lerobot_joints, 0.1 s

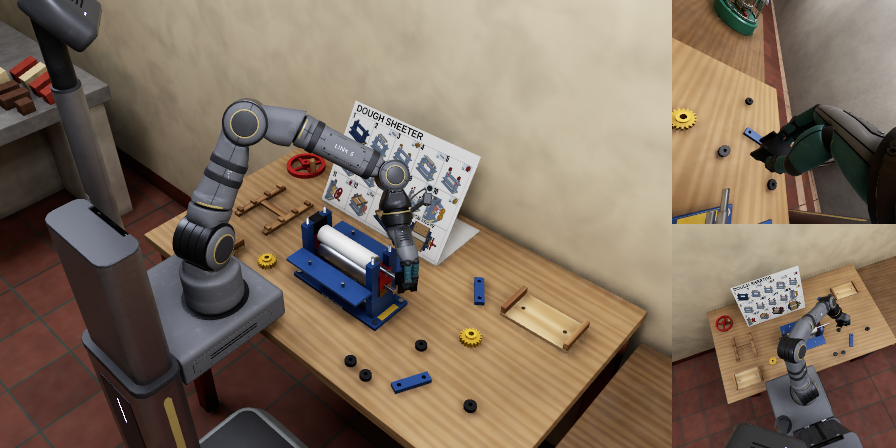R joints -13 30 -59 103 -14 57 91, 331 -323 1009, 0 0 -100, -59 -81 0, 24, tips 12 20 105, 18 56 106, 3 57 105. Torso joints 573. Base. Camera -495 -965 2015, 54 55 -64, 70 -71 -3
{"j1.pos": -12.8, "j2.pos": 30.1, "j3.pos": -59.0, "j4.pos": 103.5, "j5.pos": -13.6, "j6.pos": 56.7, "j7.pos": 91.5, "grip.pos": 30, "thumb_x.pos": 12.2, "thumb_y.pos": 19.6, "thumb_z.pos": 104.7, "index_x.pos": 17.6, "index_y.pos": 55.5, "index_z.pos": 106.1, "middle_x.pos": 2.9, "middle_y.pos": 56.7, "middle_z.pos": 105.0, "t1.pos": 572.7, "forward.pos": 0.0, "left.pos": 0.0, "turn_left.pos": 0.0}

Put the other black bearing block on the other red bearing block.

{"j1.pos": -20.0, "j2.pos": 20.8, "j3.pos": -59.2, "j4.pos": 103.1, "j5.pos": -21.2, "j6.pos": 54.9, "j7.pos": 82.1, "grip.pos": 12, "thumb_x.pos": 14.3, "thumb_y.pos": 37.2, "thumb_z.pos": 100.2, "index_x.pos": 16.9, "index_y.pos": 42.1, "index_z.pos": 102.0, "middle_x.pos": 3.6, "middle_y.pos": 52.7, "middle_z.pos": 103.6, "t1.pos": 572.7, "forward.pos": -0.1, "left.pos": -0.1, "turn_left.pos": 0.0}
